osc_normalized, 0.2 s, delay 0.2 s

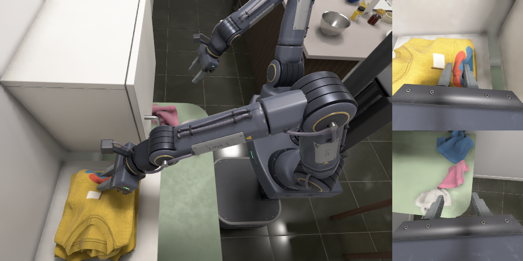R 418 -249 1074, 49 8 -87, 17 -99 0, 59. L 677 238 1163, 72 11 -68, -1 -99 -17, 24. Base. Camera 495 425 1735, -10 -51 -85, -100 4 9

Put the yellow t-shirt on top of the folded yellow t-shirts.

[0.000, 0.000, 0.000, 0.000, 0.000, 0.000, -0.07, 0.004, -0.017, 0.010, 0.000, 0.000, 0.000, 0.45, 0.000, 0.000, 0.000]
